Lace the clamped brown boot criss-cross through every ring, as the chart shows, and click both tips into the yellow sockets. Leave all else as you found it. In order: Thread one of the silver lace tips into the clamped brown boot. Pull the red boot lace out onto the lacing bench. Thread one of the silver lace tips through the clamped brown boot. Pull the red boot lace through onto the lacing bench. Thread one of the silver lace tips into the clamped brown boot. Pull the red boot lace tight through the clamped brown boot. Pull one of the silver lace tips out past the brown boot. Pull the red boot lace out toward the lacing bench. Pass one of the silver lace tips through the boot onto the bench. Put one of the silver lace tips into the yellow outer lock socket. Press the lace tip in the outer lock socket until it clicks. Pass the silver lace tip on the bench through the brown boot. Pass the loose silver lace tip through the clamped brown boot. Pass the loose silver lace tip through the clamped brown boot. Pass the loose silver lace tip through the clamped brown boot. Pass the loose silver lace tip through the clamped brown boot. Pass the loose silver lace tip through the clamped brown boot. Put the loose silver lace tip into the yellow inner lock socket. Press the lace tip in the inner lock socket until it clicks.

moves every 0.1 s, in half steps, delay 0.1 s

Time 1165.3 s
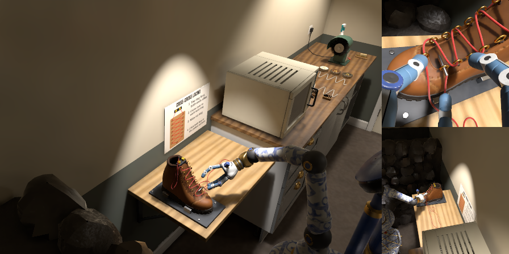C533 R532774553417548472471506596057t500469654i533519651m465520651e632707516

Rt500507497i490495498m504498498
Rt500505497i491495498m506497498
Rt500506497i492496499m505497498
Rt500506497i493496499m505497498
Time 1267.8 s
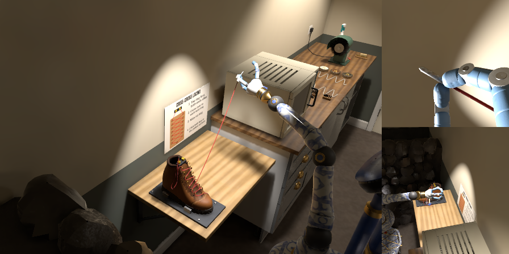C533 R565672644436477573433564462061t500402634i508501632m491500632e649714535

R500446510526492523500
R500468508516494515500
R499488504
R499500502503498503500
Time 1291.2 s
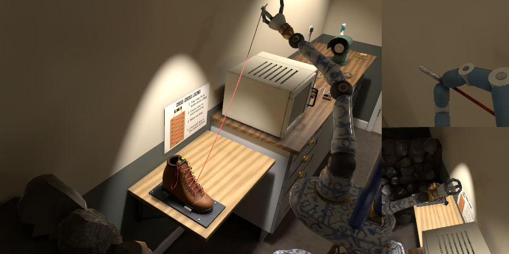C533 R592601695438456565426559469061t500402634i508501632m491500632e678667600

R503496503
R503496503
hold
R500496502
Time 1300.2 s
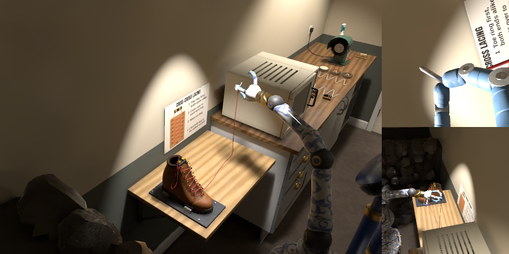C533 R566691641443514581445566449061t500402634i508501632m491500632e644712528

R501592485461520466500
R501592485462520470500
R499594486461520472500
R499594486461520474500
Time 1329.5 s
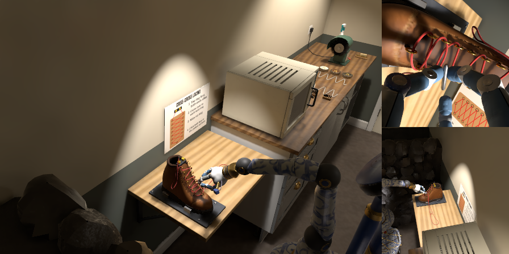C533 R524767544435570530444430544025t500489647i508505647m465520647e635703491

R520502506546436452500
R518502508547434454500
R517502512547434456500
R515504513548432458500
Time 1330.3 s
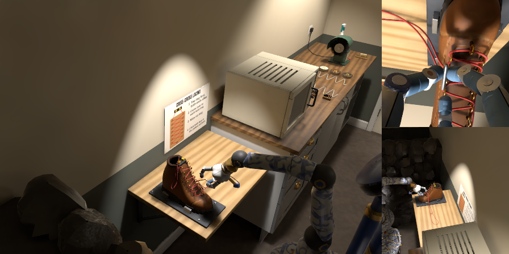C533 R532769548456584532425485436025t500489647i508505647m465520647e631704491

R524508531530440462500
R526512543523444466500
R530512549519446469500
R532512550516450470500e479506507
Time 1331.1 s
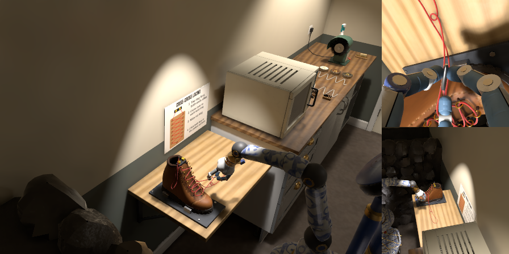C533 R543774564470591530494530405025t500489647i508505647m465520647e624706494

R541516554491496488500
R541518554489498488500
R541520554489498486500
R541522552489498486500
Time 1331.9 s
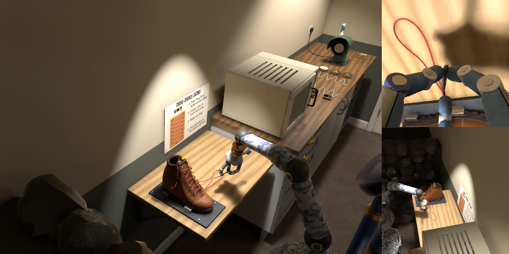C533 R560783585486598515504516401025t500489647i508505647m465520647e612713508

R525538529492500494500e476522528
R526540531492500494500
R523540529494500493500
R525538529494500493500
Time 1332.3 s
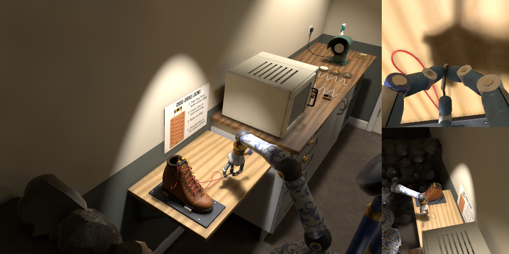C533 R565791592491599509505510401025t500489647i508505647m465520647e608717514

R520532524494500493500
R515524519495500495500
R509514510
hold
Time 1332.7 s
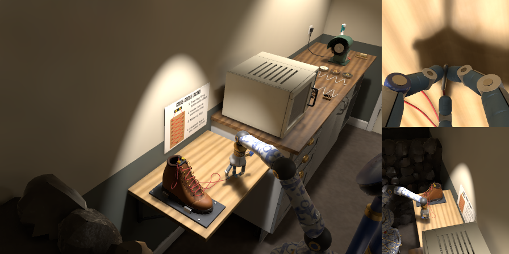C533 R569798597495600505506505400025t500489647i508505647m465520647e605721521

hold
hold
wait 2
R503506503498496500500
R506512507494494501500
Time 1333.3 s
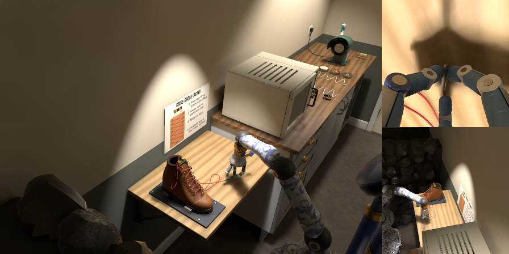C533 R570798597496600505506505400025t500489647i508505647m465520647e605722521

R508516508492494502500
R511516510492496502500
R512514509494498501500
R512512509494498499500
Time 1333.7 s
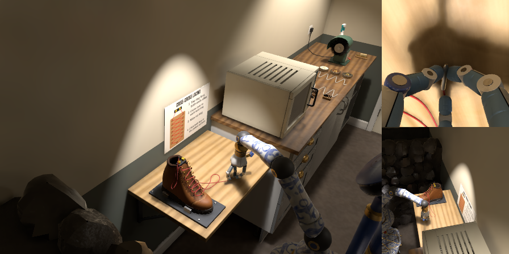C533 R571801599495600500509501400025t500489647i508505647m465520647e605724525

R512508509494500499500
R510508508
R507504504498500500500
hold
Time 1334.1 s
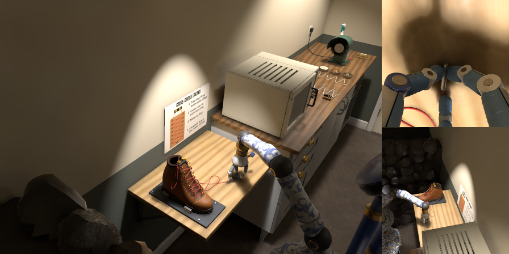C533 R573803600495600496510497401025t500489647i508505647m465520647e605725528

hold
hold
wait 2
R500500502
R502502501
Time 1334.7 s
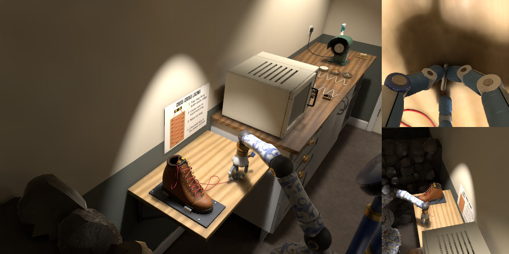C533 R574803601495600496510497401025t500489647i508505647m465520647e605726529

R502502501
R502502501
R503502503
R504504501
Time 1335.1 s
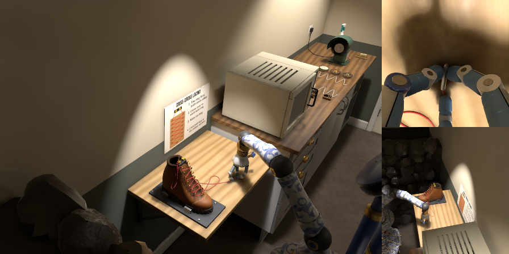C533 R574804601495600496510497401025t500489647i508505647m465520647e605726529

R502502501
hold
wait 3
Rt500495499i504502500
hold
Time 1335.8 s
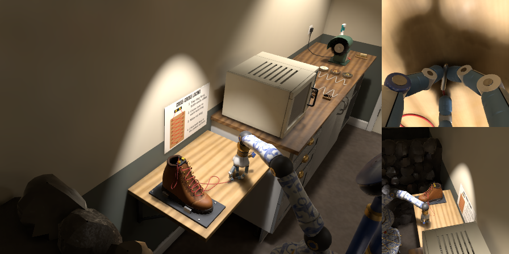C533 R575804601495600496510497401025t500489647i508505647m465520647e605726529

Rt500495499
Rt500494500i504502500
Ri504502499
Ri504502500
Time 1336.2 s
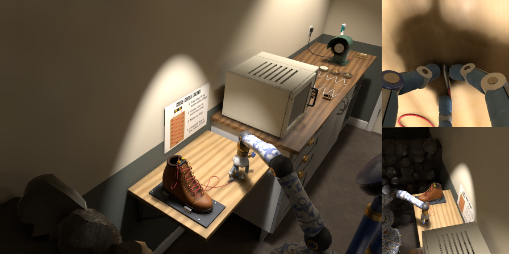C533 R575804601495600496510497401032t500483646i512507647m465520647e605726529

Rt500499500i504502500
hold
Rt500501500
hold
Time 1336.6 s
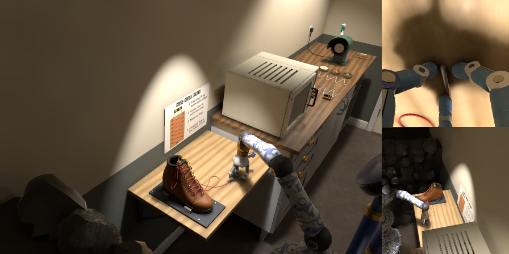C533 R575804601495600496510497401037t500480646i516510647m465520647e605726529

hold
hold
R500490500
R500478500
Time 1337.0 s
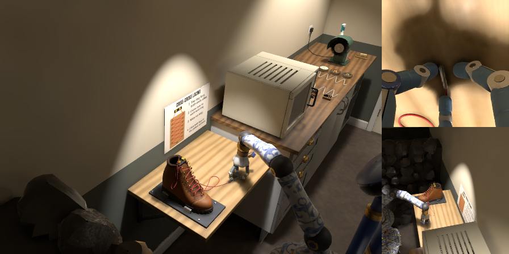C533 R575804601495600496510497401037t500481646i516510647m465520647e605726529

R500466500
R501458498
R500462500
R500472500
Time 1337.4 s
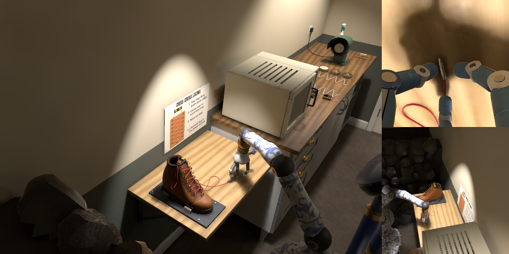C533 R575798601495600496510497401037t500481646i517510647m465520647e607725529

R500486500
hold
hold
hold
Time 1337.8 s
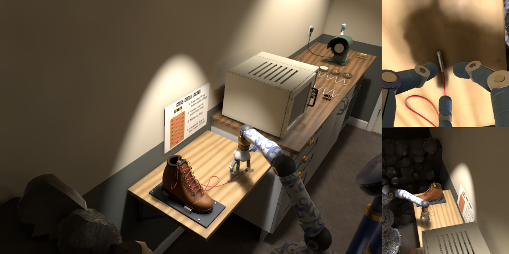C533 R575794601495600496510497401037t500481646i517510647m465520647e607724528

hold
hold
hold
R498498500501508498500
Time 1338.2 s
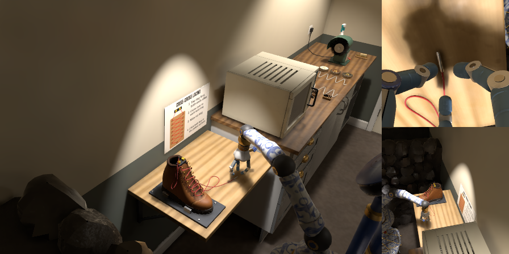C533 R575794601495600496510497401037t500481646i517510647m465520647e607724528

R496496499503518495500e485502489
R493494497506536492500
R488492494512552489500
R486490495517570486500
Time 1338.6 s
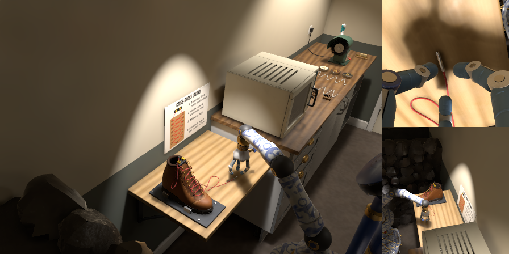C533 R574794601497600499497499400037t500481646i517510647m465520647e605724527

R484488493519580485500
R486488495522574487500
R486488495521562491500e464512469
R491492496515544494500
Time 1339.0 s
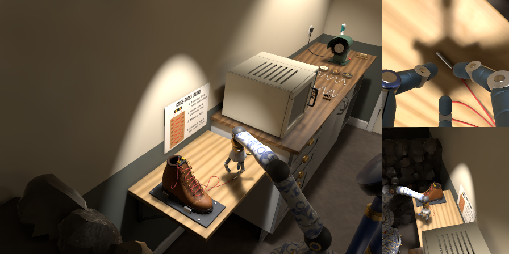C533 R572792600509599510448513415037t500481646i517510647m465520647e599725520

R493496497510528498500
R498498499504514499500
hold
hold
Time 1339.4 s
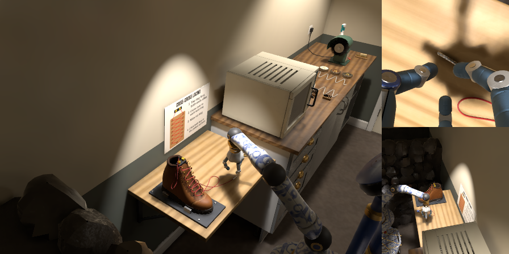C533 R570791600514598515430520431037t500481646i517510647m465520647e595727517

hold
Rt500485501i516509500m495503500
Rt500472501i529516500m490506500
Rt500465500i528516500m486508500
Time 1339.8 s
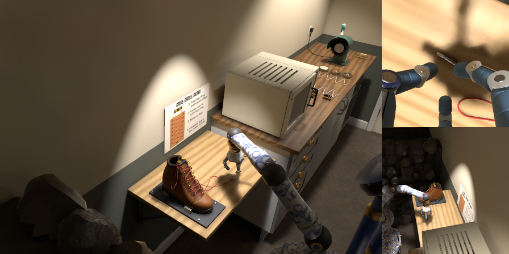C533 R570791600515598514430520431040t500479647i518511647m464521647e595727517

Rt500472500i525514500m484509500
Rt500476499i522513499m483510500
Rt500478499i521512499m485509500
Rt500478499i518510499m487508500
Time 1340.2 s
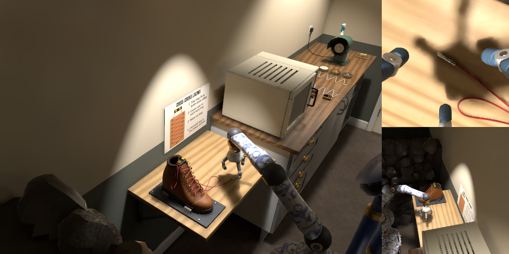C533 R570791600515598514430520431103t500442647i550529648m447531647e595727517

Rt500486500i514508499m488507500
Rm491505500
Rt500497501
Rt500498500m498501500
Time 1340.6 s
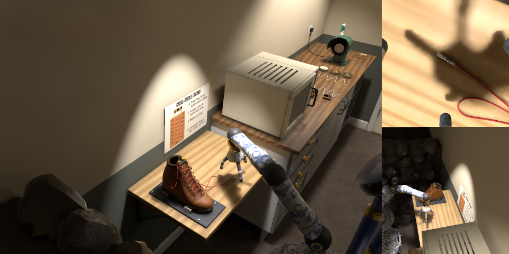C533 R570791600515598514430520431142t500421647i570541646m431540647e595727517

Rt500497499
Rt500499499
hold
hold
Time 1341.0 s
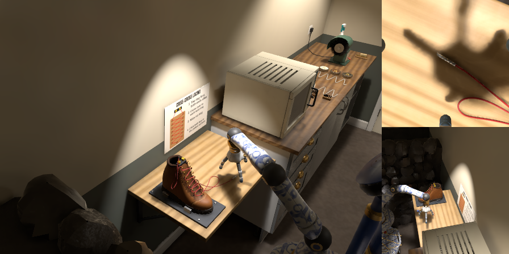C533 R570791600515598514430520431142t500418647i571541646m429541647e595727517

hold
hold
hold
hold
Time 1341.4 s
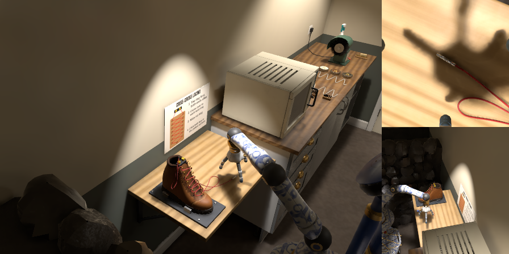C533 R570791600515598514430520431142t500418646i571541646m429541647e595727517

hold
Rt500502500i498499500m502499500
Rt500508500i493496500m507496500
Rt500513500i489494500m510494499
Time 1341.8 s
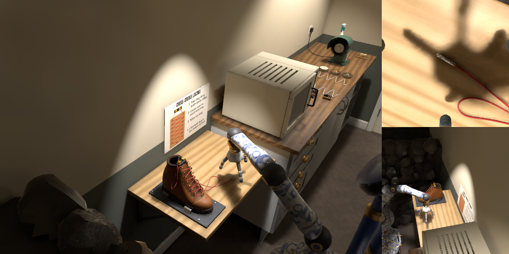C533 R570791600515598514430520431142t500418646i571541646m429541647e595727517

Rt500511500i490494500m509495499
Rt500509500i490494500m509495499
Rt500506500i490494500m510494500
Rt500505500i490494500m511494500
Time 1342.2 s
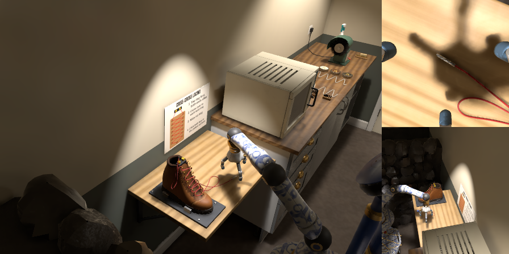C533 R570791600515598514430520431121t500432647i559534647m441534646e595727517

Rt500505500i490494500m511494500
Rt500506500i490494500m511494500
Rt500507500i490494500m511494500
Rt500508500i490494498m511494498
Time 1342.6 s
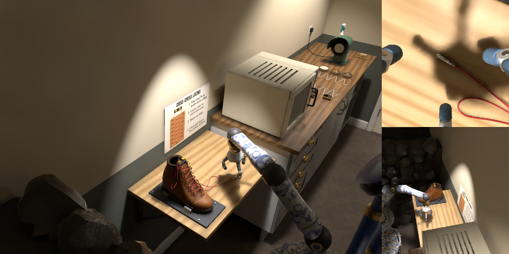C533 R570791600515598514430520431098t500439647i547527647m453527646e595727517

Rt500509500i490494494m510494494
Rt500509500i490494490m510494490
Rt500509500i489494488m511493488
Rt500510496i490494491m510494491
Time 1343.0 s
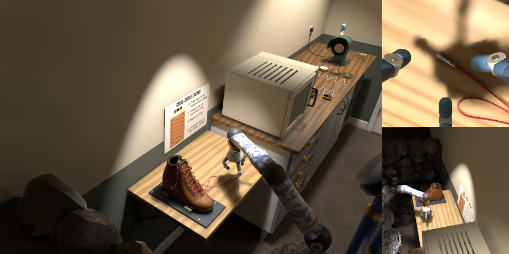C533 R570791600515598514430520431071t500449647i534520641m466520641e595727517

Rt500512492i490494495m509494495
Rt500512489i491495499m509495499
Rt500512489i490494499m510494499
Rt500510493i495497500m505498500
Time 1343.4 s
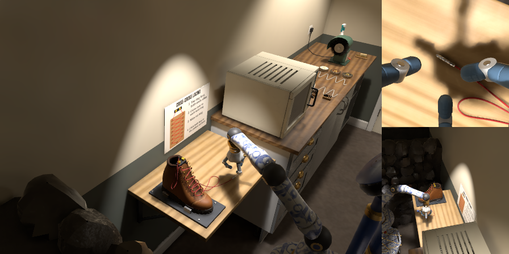C533 R570791600515598514430520431043t500463640i523513633m478513633e595727517

Rt500508497i495497500m505497500
Rt500506499
Rt500505500
Rt500505500
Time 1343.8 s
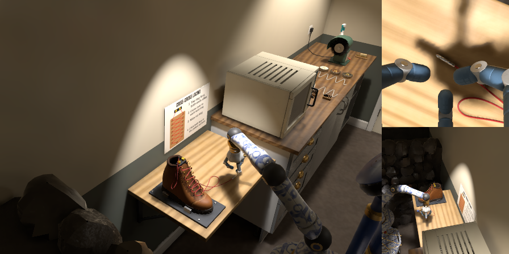C533 R570791600515598514430520431026t500474633i516509633m484509633e595727517

Rt500506500
Rt500506500
Rt500501499i498499499m502499499
Rt500503498i495497497m505497497
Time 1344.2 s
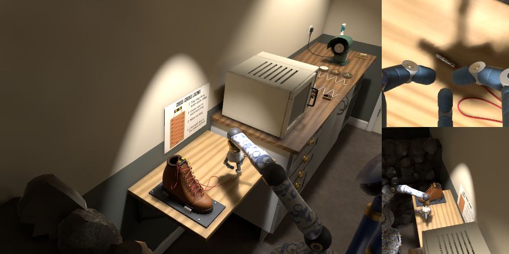C533 R570791600515598514430520431020t500480633i515508633m485508633e595727517

Rt500502500i500500499m499500500
Ri501501500m499501500
Rm497502501
hold
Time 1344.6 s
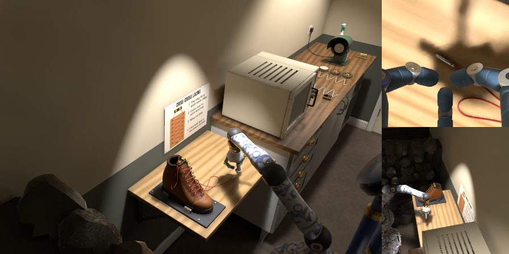C533 R570791600515598514430520431016t500483632i514508632m487508632e595727517

hold
hold
Rt500488505
Rt500485507
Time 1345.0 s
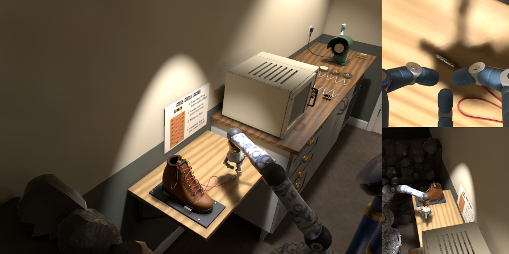C533 R570791600515598514430520431018t500483633i515508632m485509632e595727517

Rt500485507
Rt500484506
Rt500484504
Rt500483504
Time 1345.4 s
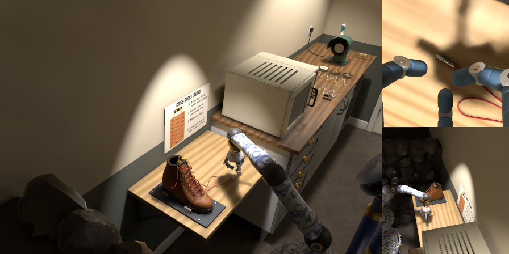C533 R570791600515598514430520431029t500466641i515508632m485509632e595727517

Rt500483502
Rt500482501
Rt500482500
Rt500482499
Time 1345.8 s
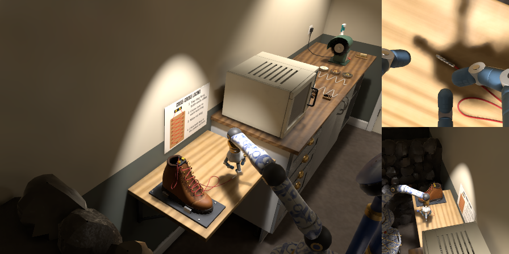C533 R570791600515598514430520431044t500445645i515508632m485509632e595727517

Rt500482497
Rt500482496
Rt500482495
R502502500t500482493
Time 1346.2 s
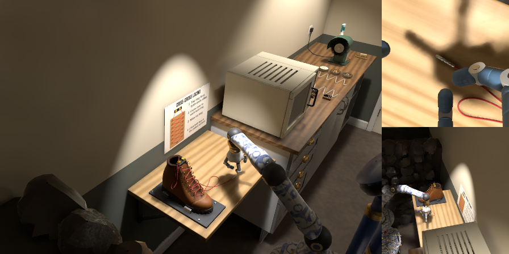C533 R570791600515598514430520431059t500422642i515508632m485509632e595727517

R502512500t500483492
R500524500t500487494
R500540500t500491496
R500548500t500492496
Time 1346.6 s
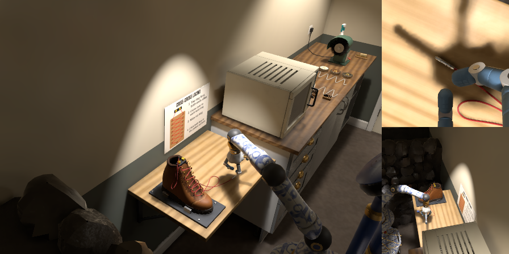C533 R571793600515598514430520431073t500402634i515508632m485509632e594727517

R502544500500498500500
R500532500t500495497
R500518500t500495496
Rt500495496
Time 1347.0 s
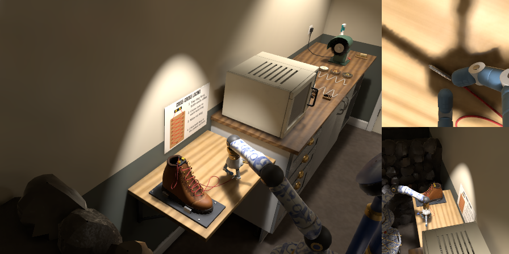C533 R571802600515598514431520431078t500394630i515508632m485509632e593728517

hold
hold
R495508503502500500500
R491518506
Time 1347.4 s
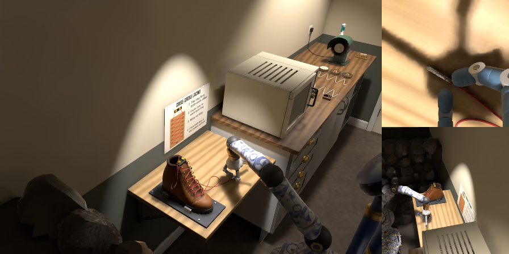C533 R571803600515598514431520431081t500389626i515508632m485509632e593729517

R491522506
R497520505
R499512502
hold
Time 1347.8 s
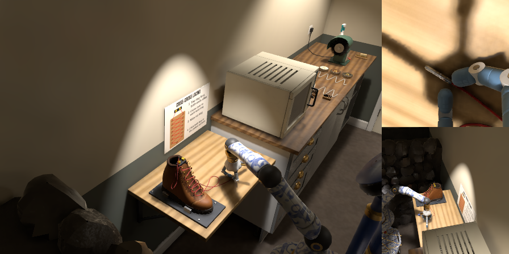C533 R569807601515598515431521431081t500389626i515508632m485509632e591731518

hold
hold
hold
R500502500
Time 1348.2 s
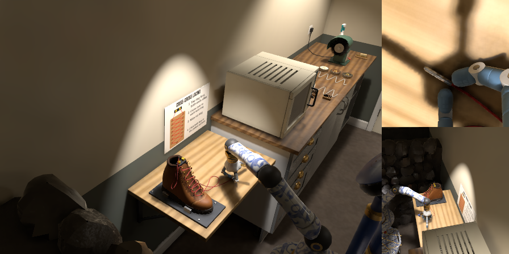C533 R569807601515598515431521431081t500389626i515508632m485509632e591731518

hold
R500504500
hold
R500504500
